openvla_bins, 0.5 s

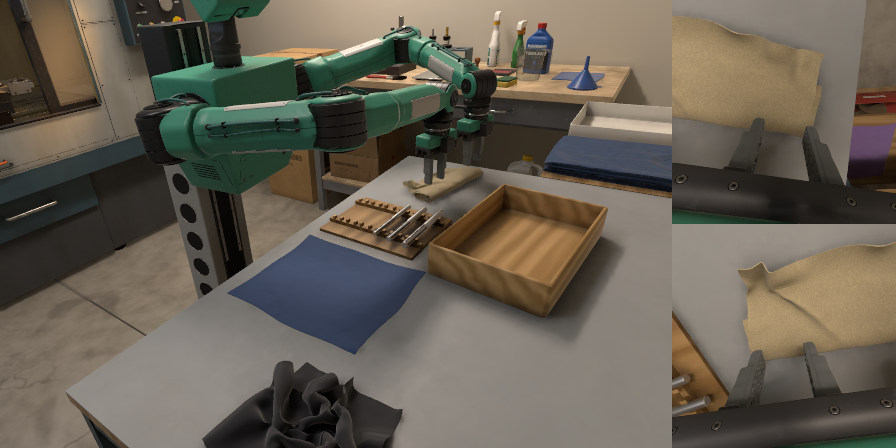R 262 -125 1156, 6 88 47, 76 -34 56, 40. L 392 -187 1253, 6 88 47, 75 -35 55, 40. Base. Camera 514, -6 -88 -48

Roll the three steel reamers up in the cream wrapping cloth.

116 115 137 128 128 128 93 116 115 136 128 128 128 93 128 128 128
